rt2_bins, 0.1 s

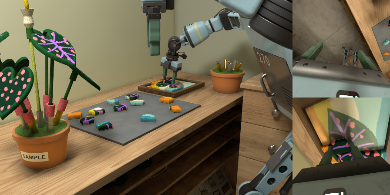R 370 -691 44, 13 -13 -98, -70 69 -18, 53. L 512 305 373, 0 -1 -100, 0 -100 1, 110. Base. Camera 553 1019 470, -3 -96 -29, -100 4 -2

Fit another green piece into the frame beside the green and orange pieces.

0 130 128 128 126 125 128 140 128 128 128 128 128 128 0 128 128 128
